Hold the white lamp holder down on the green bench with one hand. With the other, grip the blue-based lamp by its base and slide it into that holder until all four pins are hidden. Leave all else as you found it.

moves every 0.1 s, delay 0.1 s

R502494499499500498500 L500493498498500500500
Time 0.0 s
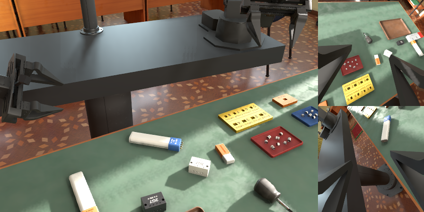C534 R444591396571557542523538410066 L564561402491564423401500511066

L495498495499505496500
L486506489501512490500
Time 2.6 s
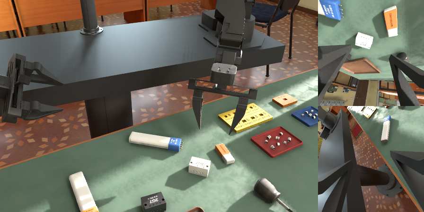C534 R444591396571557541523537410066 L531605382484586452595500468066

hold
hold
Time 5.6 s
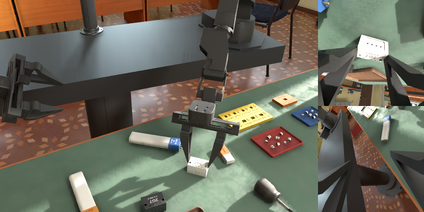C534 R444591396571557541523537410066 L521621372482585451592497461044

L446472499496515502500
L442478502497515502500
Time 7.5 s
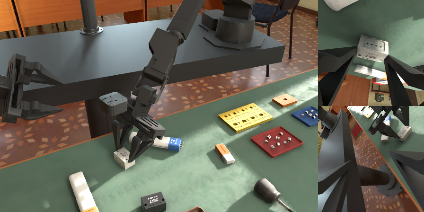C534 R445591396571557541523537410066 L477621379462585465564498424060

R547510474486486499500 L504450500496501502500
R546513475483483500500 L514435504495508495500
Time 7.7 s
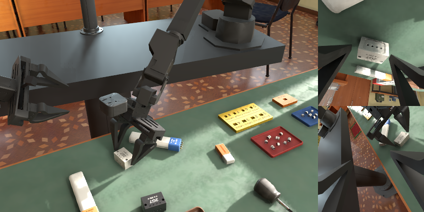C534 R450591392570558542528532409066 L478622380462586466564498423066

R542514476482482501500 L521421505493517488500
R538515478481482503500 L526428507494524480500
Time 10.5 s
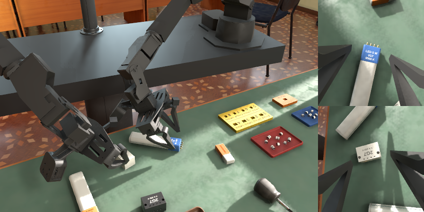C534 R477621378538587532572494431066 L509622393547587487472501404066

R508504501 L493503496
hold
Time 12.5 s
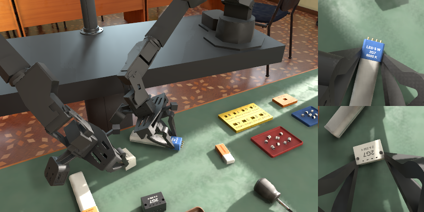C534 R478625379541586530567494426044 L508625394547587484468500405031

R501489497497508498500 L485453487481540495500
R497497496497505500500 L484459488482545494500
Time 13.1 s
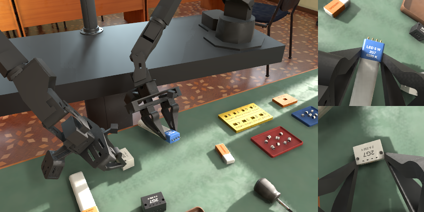C534 R477625380543587525560493420044 L504617391530575441416491446031

L486473491495549498500
L486475492497548499500
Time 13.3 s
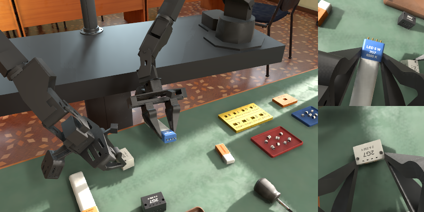C534 R477625380543587525560493420044 L503616390515574434405493470031

L486476494499545500500
L487476493500541500500
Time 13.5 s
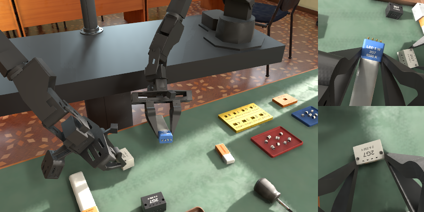C534 R477625380543587525560493420044 L501616390499574433400494495031

L487473490499536501500
L488478490499532500500
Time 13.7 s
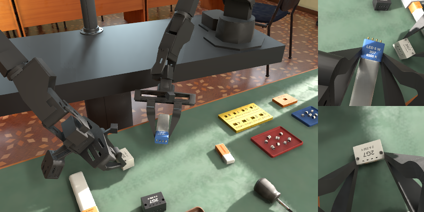C534 R477625380543587525560493420044 L499616390486576436401495516031

L491489494501529499500
L492495496502529497500
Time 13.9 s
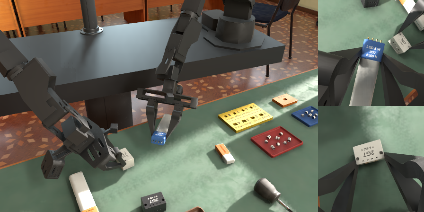C534 R477625380543587525560493420044 L498616389476577441406496533031

L491496495502529497500
L491498494503531495500
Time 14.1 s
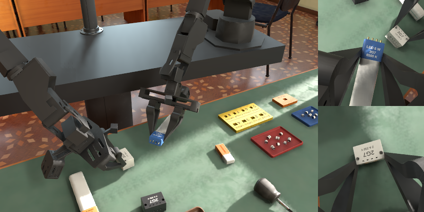C534 R477625380543587525560493420044 L497616390469578446412497547031

L489501494504535492500
L490504494504537489500
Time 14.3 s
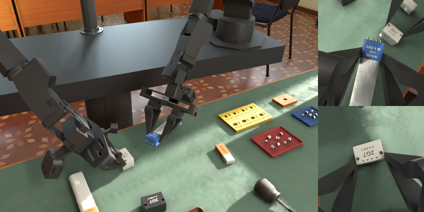C534 R477625380543587525560493420044 L496616389462580454420497560031

L491507494503537487500
L491509493502530489500
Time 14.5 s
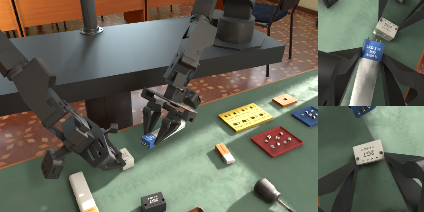C534 R477625380543587525560493420044 L494618389458584464434500576031

L490508493501520492500
L490505493
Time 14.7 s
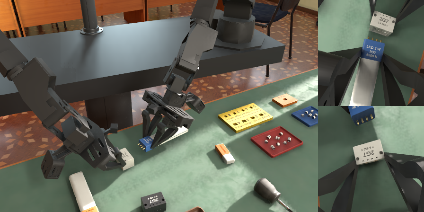C534 R477625380543587525560493420044 L493620389459587473448502585031

L492500494499505499500
hold
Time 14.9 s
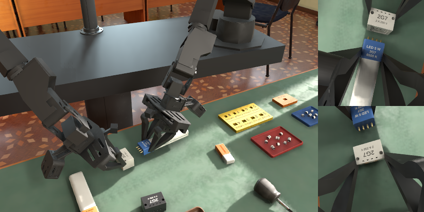C534 R477625380543587525560493420044 L492622389460588475452503588031

hold
L496494496498501501500
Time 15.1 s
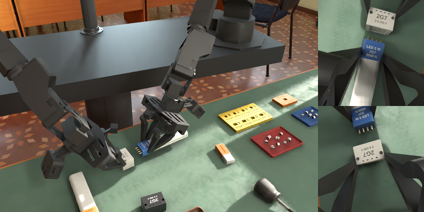C534 R477625380543587525560493420044 L492622389460588476453503588031

hold
L496493496
L495494495
L492496495499500501500
L489497494499499502500
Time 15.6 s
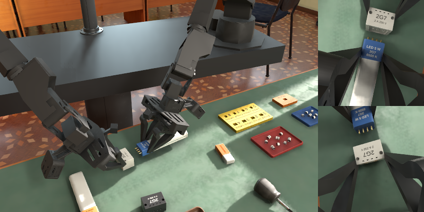C534 R477625380543587525560493420044 L492622389460588476453503588031

L487498493499498502500
L487499494
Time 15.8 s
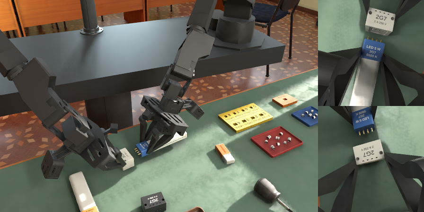C534 R477625380543587525560493420044 L491623388459588476453502588031

L488498494
hold
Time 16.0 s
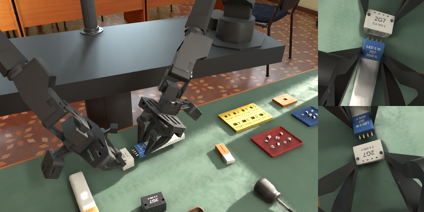C534 R477625380543587525560493420044 L489624388459588476452502588031

L493494494498499501500
hold
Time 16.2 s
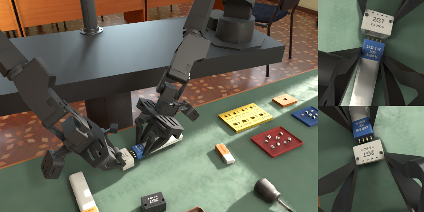C534 R477625380543587525560493420044 L488625388459588476452501588031

hold
hold
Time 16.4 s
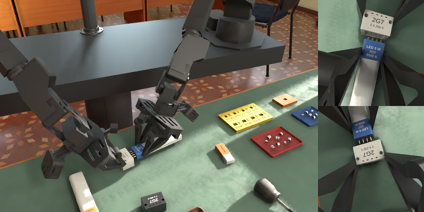C534 R477625380543587525560493420044 L488625388459588476451501587031

L494493492498500502500
L493493491
L492493491498499502500
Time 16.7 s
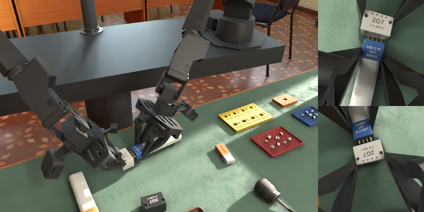C534 R477625380543587525560493420044 L488625388459588476451501587031

L492493492
L490493494498500502500
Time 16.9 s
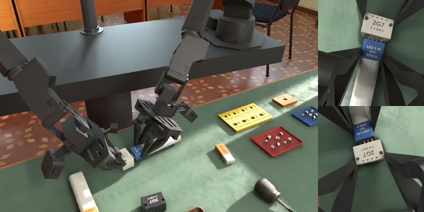C534 R477625380543587525560493420044 L487625387459588476451501587031

L488493496
R492510498 L483491498498501503500
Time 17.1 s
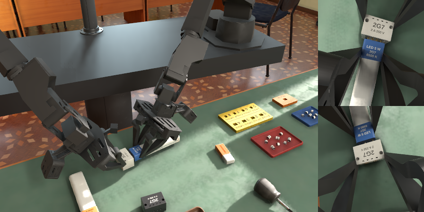C534 R477625379543587525560493420044 L487625387459588475451501587031

R493511501498497503500 L477489500497502504500
R493513506498496503500 L467486503497502505500
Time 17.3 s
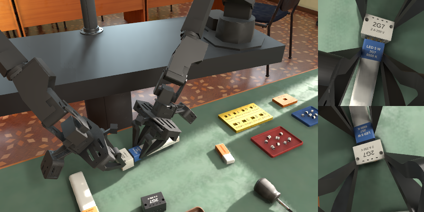C534 R477625379543587525559493420044 L486625387459588475451501587031

R494514511499495503500 L458482506495503506500
R498513519500494502500 L454477503494502507500
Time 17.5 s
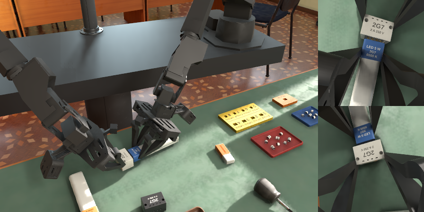C534 R477625379543587524560493420044 L486625386458587475450500587031

R502512526 L453472501493501508500
R504512529 L454470501
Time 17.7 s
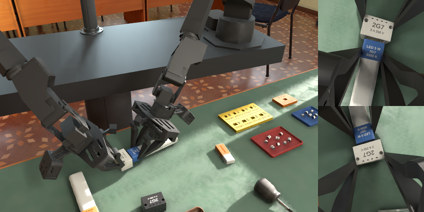C534 R476625379542587524561492421044 L485625386458587474449501586031

hold
R504512529502495502500
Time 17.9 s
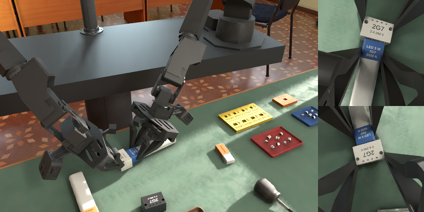C534 R476625379542587524561492421044 L485625386457586473448501585031

R503512527 L460471502
R499512517501497502500 L472478502496504504500
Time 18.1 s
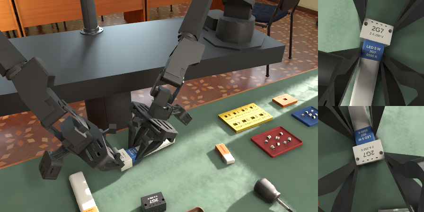C534 R476625379542587524561492421044 L484625386457586473448501585031

R496512507500498502500 L484485501497505501500
R495512505 L486486501
L487486501498504501500
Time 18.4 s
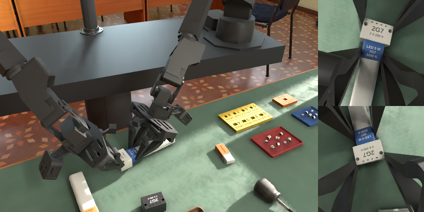C534 R476625379542587524561492421044 L484625386457586473448501585031

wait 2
R493510500499498503500 L494485496497501501500
R491508496497497503500 L500485491497499502500
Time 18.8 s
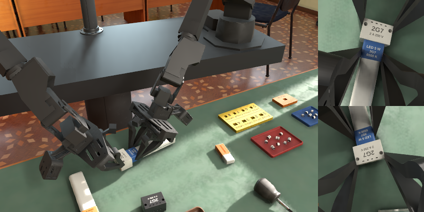C534 R476625379542587524561492421044 L484625386457587474449501586031

R490508495 L501484490
hold
